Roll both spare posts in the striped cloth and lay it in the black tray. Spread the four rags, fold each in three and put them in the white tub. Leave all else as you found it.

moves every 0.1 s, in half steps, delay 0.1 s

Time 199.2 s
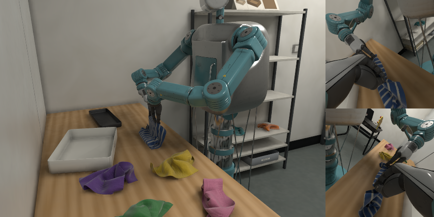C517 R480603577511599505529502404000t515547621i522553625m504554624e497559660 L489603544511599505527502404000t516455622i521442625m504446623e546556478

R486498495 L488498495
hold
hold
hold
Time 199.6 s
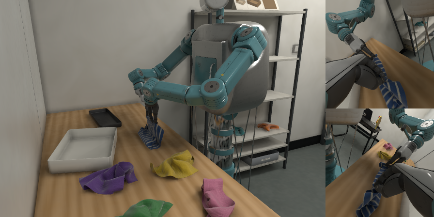C517 R477603576513599505528502404000t515547621i522554625m504554624e496559658 L486602543513599505528501404000t516455622i521442625m504446623e544555479

hold
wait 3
R492502498500502498500 L492502498502498498500
R484504497502502498500 L482504495500496498500
R478504493502502498500 L476504493500494498500
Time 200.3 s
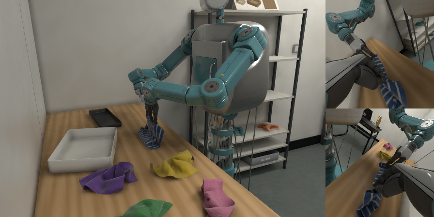C517 R477603576513599505528501404000t515547621i522554625m504554624e495559658 L486602543513599505528502404000t516455622i521442625m504446623e544555479

R476506493502504498500 L476506491500494498500
R474508493502504496500 L476508491500494498500
R474508493502504496500 L474510491498492498500
R472510491502504498500m501493497 L472512491498492498500
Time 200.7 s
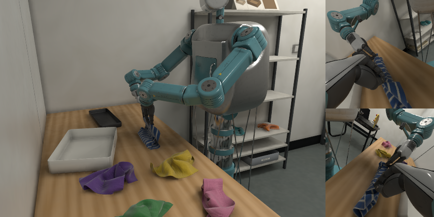C517 R472604575515599506526502403000t515547621i522554625m504554624e494559654 L481604541514599506532501405000t515455622i521442625m504446623e542554482

R472512493502504498500 L472512491500492498500
R472514493502504498500 L474514491500492498500
R474514493502504498500 L474514491500490498500
R474516493502504498500 L474516491498490500500
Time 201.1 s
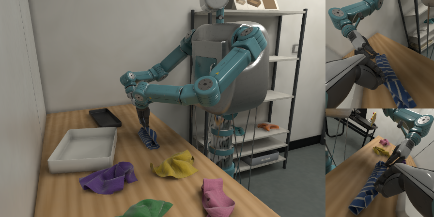C517 R466606574518598507523503403000t515547621i522554625m504554624e491558650 L475606540516599506538500407000t515455622i521442625m504446623e539553485

R474518493502506500500 L474518493498488500500
R476522493502506500500 L476522493496488502500
R478526493502504500500 L476526493496488502500
R476528493502504502500 L480528493496488502500
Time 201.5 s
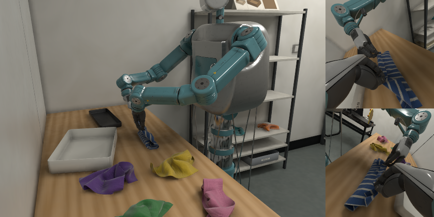C517 R461610572519598508520504402000t515547621i522554625m504554624e490559645 L470610538515599506545499411000t515455622i521442625m504446623e537553488

R478528493500506502500 L480528493498486502500
R482528495500506502500 L482528495498486502500
R486528497500504500500 L486528497496488502500
R488528499500504502500 L488526497496490502500
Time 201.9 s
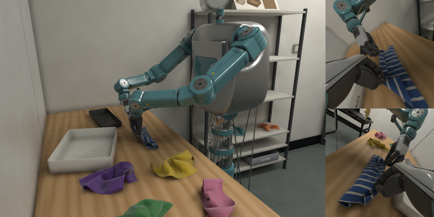C517 R457615571519598508516504401000t515547621i522554625m504554624e489559640 L466615537514599506552498415000t515455622i521442625m504446623e536554492

R492526496500504502500 L492526496498490502500
R494524498500504504500 L494524498498492504500
R494522498 L494522498498492504500
R496520498500502504500 L494520498498492502500
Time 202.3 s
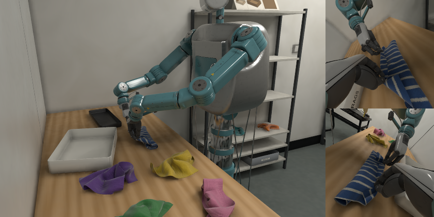C517 R454622570518598507513505401000t515547621i522554625m504554624e490560638 L463621536512599505559497419000t515455622i521442625m504446623e536556494

R496520498 L496520498498492502500
R498518500500502502500 L498518500498494502500
R498516500 L500516500498494502500
R500510500500502502500 L500510500
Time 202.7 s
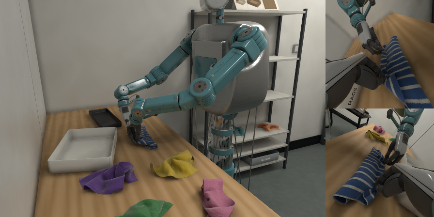C517 R454625570517598507512505401000t515547621i522554625m504554624e491561636 L463625536510599505563497422000t515455622i521442625m504446623e536557495

hold
hold
hold
R496500500t502514493i498487494m500494497 L498500498t502487495i499513495m501502499
R494500500t501504498i499494497m500498499 Lt502490496i499511496
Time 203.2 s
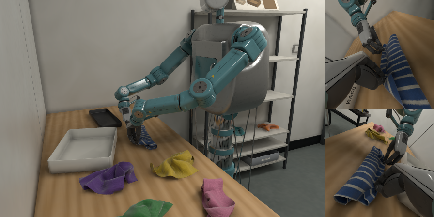C517 R454627570516599507511505401000t515547621i522554625m504554624e491561636 L463627536509599504564497424000t515455622i521442625m504446623e537557496

R494500500t500492502i500502500m500503501 L496500496t501494498i500509497m501500500
R496500500t500489503i500504501m501505501 L496502496t500504501i500503499m500497501
R496500500t500486503i500506501m500507501 L496502496t500510502i500498500m500494501
R494500498t500492502i500504501m500504501 Lt500511502m500495501
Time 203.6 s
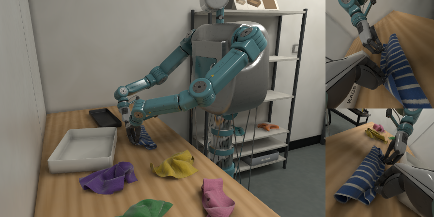C517 R452627570516598507511505401000t515542623i521555625m504556625e491561635 L462627535509599504564497424000t516456622i521442625m504445624e536557496

R494500498t500494500i500505500m500504500 L498500496t500512502i500494501m500494501
R496500500t500498500i500502500m500502500 L498500496t500506501i500497501m500497501
R496500500t500496500i500504500m500504500 L496500496t500505500i500496500m500496500
R494500500t500498500m500502500 L496502496t500501500i500498500m500498500
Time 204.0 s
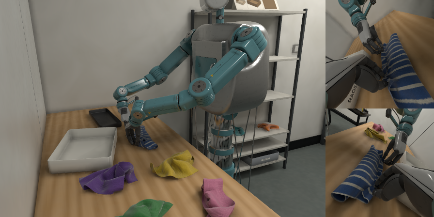C517 R451627570516598507511505401014t515532624i521561625m504561625e490561634 L461627535509599504564497424015t515469625i521438625m504438625e536557497

R494500500t500495500i500505500m500504500 L498502496t500504500i500496500m500496500
R494500500t500498500i500502500m500502500 L498502496t500502500i500498500m500498500
Rt500495500i500504500m500505500 L498500496t500504500i500496500m500496500
R494500498498500500500i500503500m500503500 L496500496t500503500i500497500
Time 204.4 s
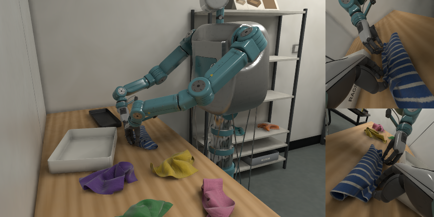C517 R450627570516598507511505401022t515529624i521565625m504565625e490560633 L461627534509599504564497424022t515472625i521435625m504434625e535556497

R484500495496500504500 L488496493498500504500
R474496491496500508500i500502500m500502500 L481492487495500510500t500502500i500498500
R480490491497502512500t501499500 L485488485495498510500t500501500m500499500
R492484494497506512500t501498500i500502500m500502500 L497482486496496508500t500501500m500499500e512498469
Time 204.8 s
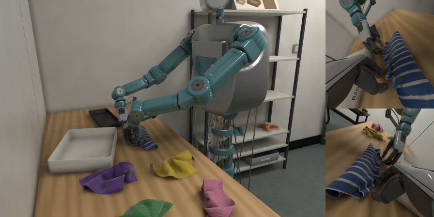C517 R447627569513599505511504401028t515525624i521568625m504568625e489559632 L458627532506600503564498424027t515474624i521432625m504432625e535556497

R500470500497510510500t500497500i500503500m500503500 L507472488498496506500t500501500i500499500
R504456502497512510500t500497500 L511464483500496504500t500502500i500499500m500499500
R508450500497514510500t500496500i500504500m500504500 L513460479500494502500
R512454497497516510500i500502500m500502500 L513458477498494502500i500499500m500499500
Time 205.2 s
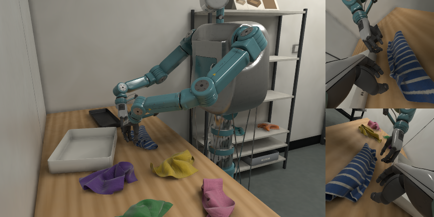C517 R446621568505600502505502400033t515523624i521571625m504571625e490560639 L459621529501600501567500425030t515475624i521431625m504431625e538555490

R512466497496524506500t500496500i500504500m500504500 L515464475498494502500
R514478497498530502500i500502500m500502500 L517470473500494502500
R514486497500536500500t500496500i500504500m500504500 L519476473500494500500
R516488495500538500500i500502500m500502500 L523478473500494500500m500499500
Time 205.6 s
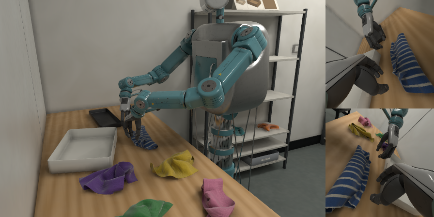C517 R448614568500600500488500401041t515519624i521575626m504575625e493561647 L461614524500600500570500429032t515477624i521430625m504430625e543554481

R520490493500540500500t500496500i500504500m500504500 L527480475500494500500
R524492491500540500500t500498500i500502500m500502500 L529480474500494500500
R526492491500538500500t500496500i500504500m500504500 L533482472500494498500
R526494491500538500500t500498500i500502500m500502500 L535484472500494498500t500501500i500499500
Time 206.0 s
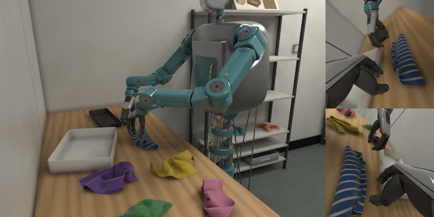C517 R451611567500600500464500407047t515516624i521578626m504578625e498564650 L466610519499600500573500431032t515477624i521430625m504429625e549554474

R526494491500538500500t500495500i500504500m500504500 L537486474500494500500
R527494489500536500500t500498500i500502500m500502500 L539488474500496500500
R529496488500534500500t500496500i500504500m500504500 L539490476500496500500
R529498488500534500500i500502500m500502500 L539492476502496500500e536488468
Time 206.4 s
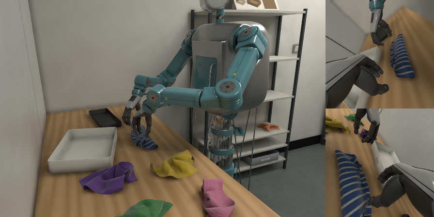C517 R457610565500600500438500422056t515512624i521582626m504582625e504570648 L474606513500600500576500435033t515477624i521429626m504429625e557553467

R527498489500532500500t501496500i500504500m500503500 L537494476502494500500
R527498489500530500500t501498500i500502500 L537496478
R526500491500526500500t500497500i500503500m500503500 L535498480500496498500
R524500491500522500500t500498500 L529498482
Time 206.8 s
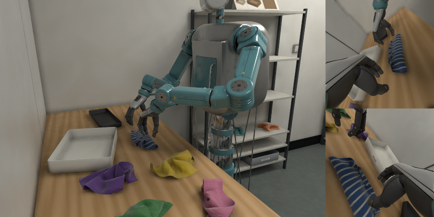C517 R463609562500600500421500438062t515508624i521585626m504585625e511575643 L482605508499600500578501437033t515477624i521429626m504429625e565551461

R514500495500514500500 L517500489
hold
L500500500
R500500500
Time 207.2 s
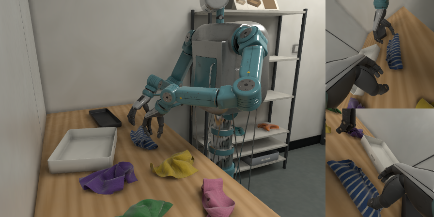C517 R466609561500600499415500447065t515507624i521587626m504587625e514577641 L486604506500600500579500438033t515477624i521429626m504429625e568550459

hold
R504504498502502500500
R508510494502510500500
R514516491500516500500t500501500i500499500m500499500
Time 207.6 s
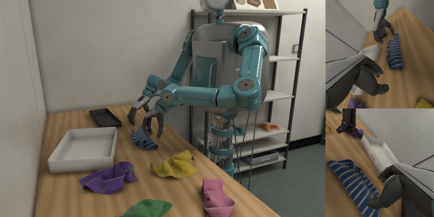C517 R466609561500600500415500447065t515507624i521587626m504587625e514577640 L486604506500600500579500438033t515477624i521429626m504429625e568550459

R518518491500520500500
R516522491500522502500
R516524491500524502500
R514526491500524500500t500503500i500499500m500499500
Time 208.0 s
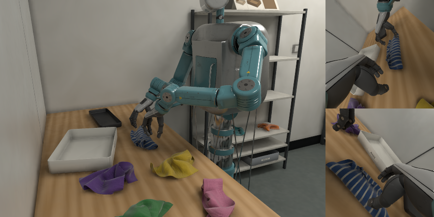C517 R470613559500600500409500460064t515507624i521586626m504587625e519579636 L486604506500600500579500438033t515477624i521429626m504429625e568550459

R512528493500522500500t500507500i500496500m500498500e517506481
R508530496500516500500t500502500i500499500m500499500e506502492
R506530496t500499500
R504528496i500501500m500499500
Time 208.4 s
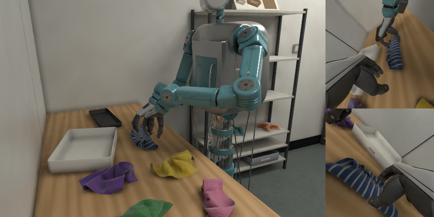C517 R472619558500600500403500474058t515512624i521584626m504585625e523581632 L486604506500600500579500438033t515477624i521429626m504429625e568550459

R502528498
R502526500
R502524500
R502518500
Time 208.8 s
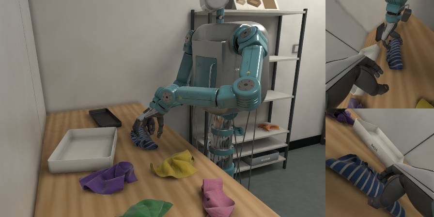C517 R473625557500600500403500475061t515509624i521585626m504584625e524581632 L486604506500600500579500438033t515477624i521429626m504429625e568550459

hold
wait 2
Rt500502500
Rt500506500i500497500m500498500
Rt500503500i500498500
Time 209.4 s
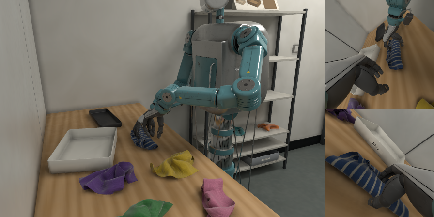C517 R473627557500600500403500474061t515509624i521585626m504584625e524581632 L486604506500600500579500438033t515477624i521429626m504429625e568550459

Rt500504500i500497500
Rt500509499i500494499m500496499
Rt500500501i500499500m500499500
Rt500506500i500496500m500497500
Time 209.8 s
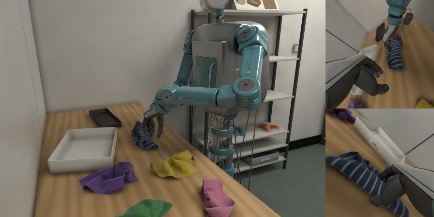C517 R473627557500600500403500474048t515517624i521580625m504581625e524581632 L486604506500600500579500438033t515477624i521429626m504429625e568550459

Rt500497500i500500501
Rt500499500m500499500
Rt500503500i500497500m500498500
Rt500502500
Rt500503500i500495499m500495500
Ri500498500m500499500
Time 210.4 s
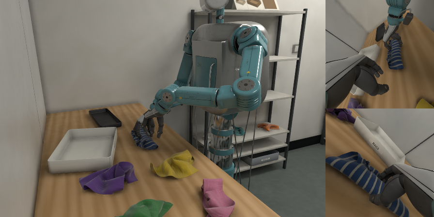C517 R473627557500600500403500474045t515518625i521578626m504579625e524581632 L486604506500600500579500438033t515477624i521429626m504429625e568550459

Rt500508499i500494499m500498500
Rt501516497i500490498m500496499
Rt501516497i500489498m500495499
Rt502520495i499486497m500494498
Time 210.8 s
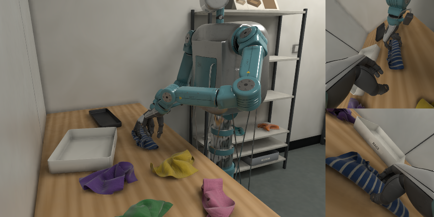C517 R473627557500600500403500474040t515521624i521575625m504577625e524581632 L486604506500600500579500438033t515477624i521429626m504429625e568550459

hold
Rt502521495i499485497m500493499
hold
hold
Rt502522494
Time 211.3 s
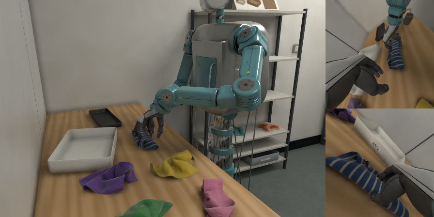C517 R473627557500600500403500474039t515521624i521575625m504575625e524581632 L486604506500600500579500438033t515477624i521429626m504429625e568550459

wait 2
R500480500
R500460502i500484497
R498450504
R496452506
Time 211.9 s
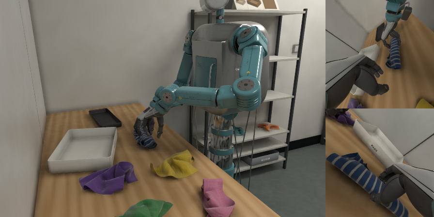C517 R473623557500600500403500474039t515521624i521575625m504575625e524581632 L486604506500600500579500438033t515477624i521429626m504429625e568550459

R494458508
R495466512500498502500
R491474520500496502500
R486476533500496502500e486492533
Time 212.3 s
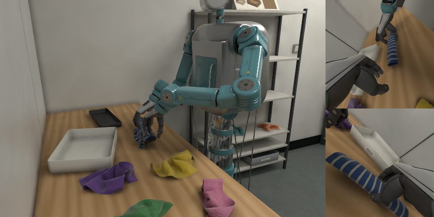C517 R472615559499600500403499474039t515521624i522575625m504575625e523581633 L486604506500600500579500438033t515477624i521429626m504429625e568550459

R478478545498496502500e484490545
R475480553498496502500e487488555
R471482564500496502500
R468484572500496502500
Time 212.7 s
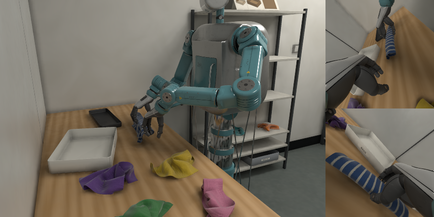C517 R467610569498600499404498471039t515521624i522575625m504575625e520579642 L486604506500600500579500438033t515477624i521429626m504429625e568550459

R466486576498496502500
R466490576498496504500
R468494572500496504500
R468496568500496502500
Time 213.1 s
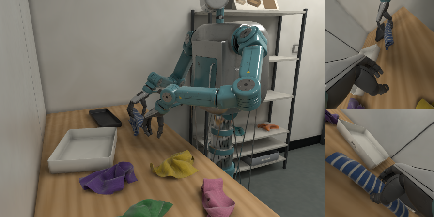C517 R461608583496600498405496468039t515521624i522575625m504575625e519574656 L486604506500600500579500438033t515477624i521429626m504429625e568550459

R467498566500496502500
R469500566e495462560
R469500566500496502500e495460558
R469498566
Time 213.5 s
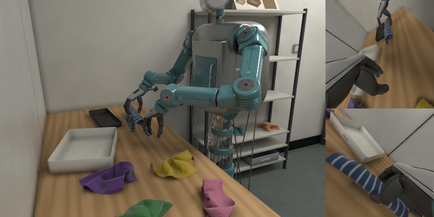C517 R454607599494600498406494465039t515521624i522575625m504575625e519568669 L486604506500600500579500438033t515477624i521429626m504429625e568550459

R469500566498496502500
R469500564
R469500564500496502500
R469500562500496502500
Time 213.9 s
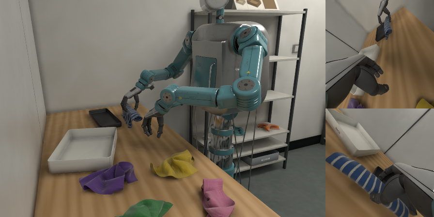C517 R447608612493600497407493463039t515521624i522575625m504575625e519559679 L486604506500600500579500438033t515477624i521429626m504429625e568550459

R469502562500496502500
R471502562
R471502560500496500500
R471502558
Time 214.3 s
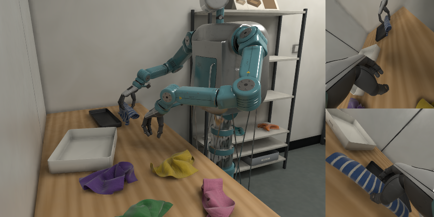C517 R442608624492600497408492461039t515521624i522575625m504575625e518551686 L486604506500600500579500438033t515477624i521429626m504429625e568550459

R473502555500496502500
R475504553
R475504551498498502500
R475504549498498500500
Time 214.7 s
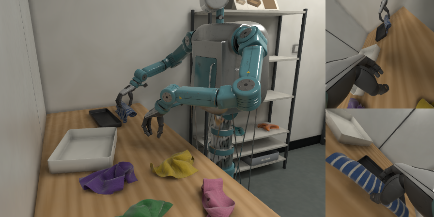C517 R435609637492600496410491458039t515521624i522575625m504575625e517543691 L486604506500600500579500438033t515477624i521429626m504429625e568550459

R476504547500496500500
R478502545
R480502541500498502500
R482502535
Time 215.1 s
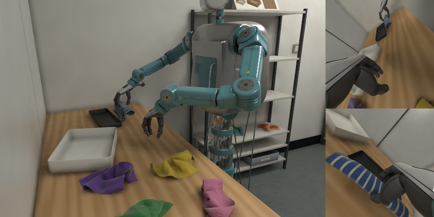C517 R431610646491600496411490456039t515521624i522575625m504575625e514538693 L486604506500600500579500438033t515477624i521429626m504429625e568550459

R489502521
R496500508
hold
hold
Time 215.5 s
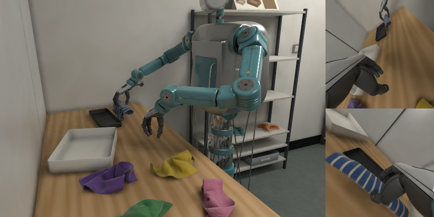C517 R429610650491599496411490456039t515521624i522575625m504575625e513536693 L486604506500600500579500438033t515477624i521429626m504429625e568550459

hold
hold
hold
hold
hold
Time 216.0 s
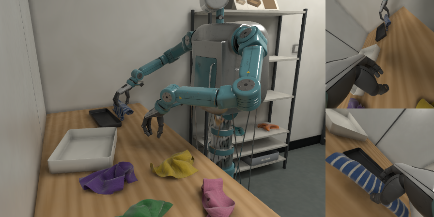C517 R429610650491599496411490456039t515521624i522575625m504575625e513536693 L486604506500600500579500438033t515477624i521429626m504429625e568550459

hold
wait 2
R494502498
R490506495
R486508493500498498500
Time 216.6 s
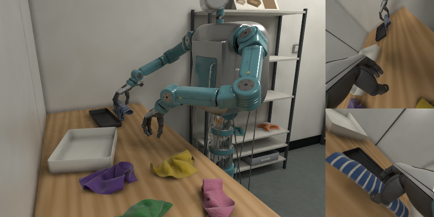C517 R428611650491599496411490456039t515521624i522575625m504575625e513536693 L486604506500600500579500438033t515477624i521429626m504429625e568550459

R483506491
R482506491502500498500
R482506491
R482506491
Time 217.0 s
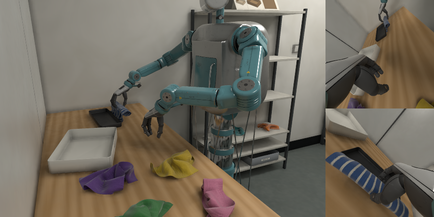C517 R425612648492600496411491456039t515521624i522575625m504575625e511540690 L486604506500600500579500438033t515477624i521429626m504429625e568550459

R481506489500500498500
R479506489
R477502489502500498500
R477502489
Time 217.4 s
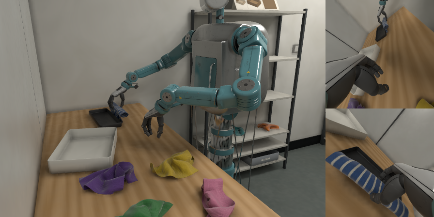C517 R421614646493600496411493456039t515521624i522575625m504575625e508544686 L486604506500600500579500438033t515477624i521429626m504429625e568550459

R475500489
R475500487
R473498487
R473500487
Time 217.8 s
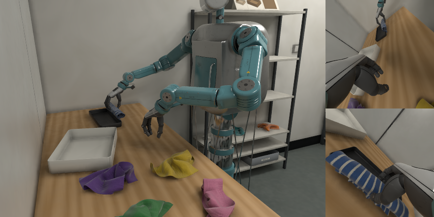C517 R415614644494600497411493455039t515521624i522575625m504575625e504547681 L486604506500600500579500438033t515477624i521429626m504429625e568550459

R473500487
R475500487
R475500487
R475502489
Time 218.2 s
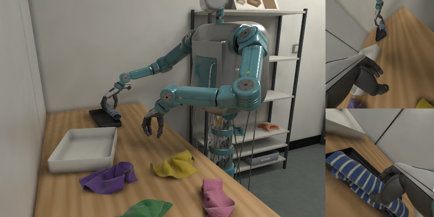C517 R411614641494600497411493455039t515521624i522575625m504575625e500549676 L486604506500600500579500438033t515477624i521429626m504429625e568550459

R475504487502500498500
R475508489502500496500
R477510489502500496500
R481514489
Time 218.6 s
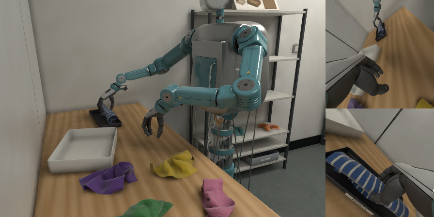C517 R405616639496600498411496455039t515521624i522575625m504575625e496550669 L486604506500600500579500438033t515477624i521429626m504429625e568550459

R483516491
R486518493
R486518495
R488518495
